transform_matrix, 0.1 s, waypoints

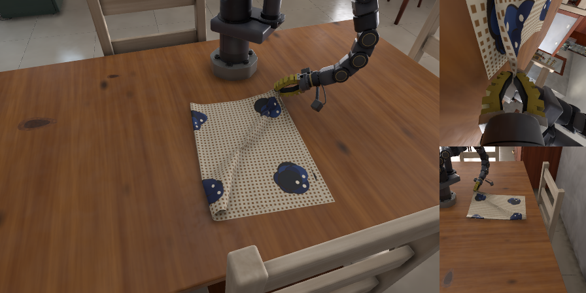R 91 211 44, 30 -84 -45, 33 -35 88, 2. Camera 816 422 576, -59 -34 -74, -51 86 0
matrix: 0.893 0.332 0.303 0.091 0.415 -0.349 -0.841 0.211 -0.173 0.877 -0.449 0.044; gripper: 0.002

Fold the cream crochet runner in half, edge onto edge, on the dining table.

matrix: 0.893 0.332 0.303 0.091 0.415 -0.348 -0.841 0.209 -0.174 0.877 -0.449 0.038; gripper: 0.005
